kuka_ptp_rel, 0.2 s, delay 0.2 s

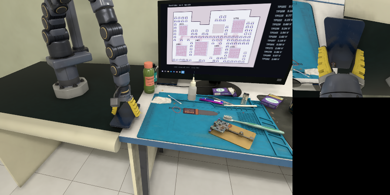R joints -6 19 -2 26 7 7 -121, 399 56 32, 0 0 -100, -83 -56 0, 62. Camera 852 -226 395, -66 56 -50, 67 74 -5

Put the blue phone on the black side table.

PTP_REL {A1 0.73, A2 -0.62, A3 0.61, A4 1.52, A5 -1.08, A6 -1.41, A7 -0.81}
GRIP(53.8)
